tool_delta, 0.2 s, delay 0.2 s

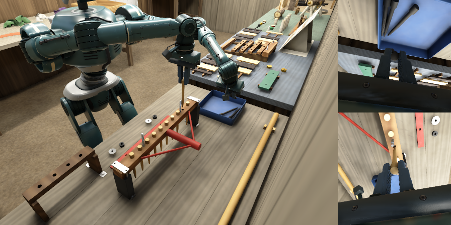R 54 417 742, 1 100 0, -82 1 57, 14. L 295 565 865, 31 85 44, -82 1 57, 14. Base. Camera 702, 0 61 79, 100 1 0

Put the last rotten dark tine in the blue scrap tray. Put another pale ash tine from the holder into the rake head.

R500499522500500500486 L521501530500500500486 B500500500
